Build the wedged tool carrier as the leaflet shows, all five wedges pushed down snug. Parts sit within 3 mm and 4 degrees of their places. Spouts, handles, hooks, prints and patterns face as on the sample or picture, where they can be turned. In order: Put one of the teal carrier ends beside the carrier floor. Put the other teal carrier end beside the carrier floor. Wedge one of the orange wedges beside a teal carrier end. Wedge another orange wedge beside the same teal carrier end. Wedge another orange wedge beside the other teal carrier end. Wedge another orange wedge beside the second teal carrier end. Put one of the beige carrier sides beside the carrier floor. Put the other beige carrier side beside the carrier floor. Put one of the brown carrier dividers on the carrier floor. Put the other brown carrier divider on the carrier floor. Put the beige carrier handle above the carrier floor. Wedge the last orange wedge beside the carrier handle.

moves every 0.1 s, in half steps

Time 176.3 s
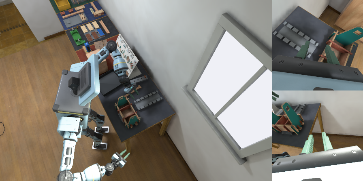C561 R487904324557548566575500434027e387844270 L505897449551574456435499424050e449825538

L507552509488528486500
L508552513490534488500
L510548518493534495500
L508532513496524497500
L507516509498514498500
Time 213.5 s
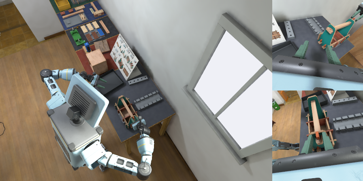C561 R499896395460558571587500550030e518845281 L431888477587547483481500402056e310845472

R519444467
R521432460500500500540
R522426459
R522430462
R517444471
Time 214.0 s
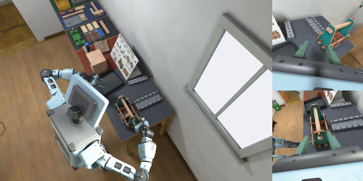C561 R505878385460558571587500549063e513840270 L431888476587547483481500402056e310845473

R511462482
R505482490
hold
hold
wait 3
R500502503
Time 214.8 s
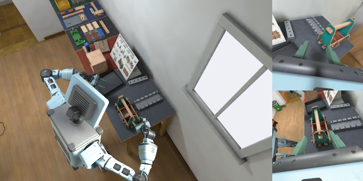C561 R506873382460558571587500550070e512839268 L431889476587547483481500402056e310845473

hold
hold
hold
hold
hold
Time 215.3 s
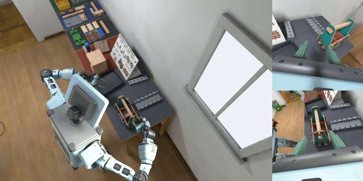C561 R506873383460558571587500550070e512839268 L431889476587547483481500402056e310845473

hold
hold
hold
hold
hold
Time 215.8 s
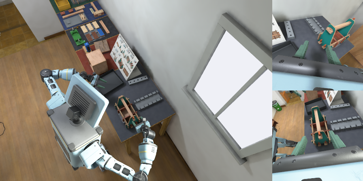C561 R506873383460558571587500550070e512839268 L431889476587547483481500402056e310845473

done
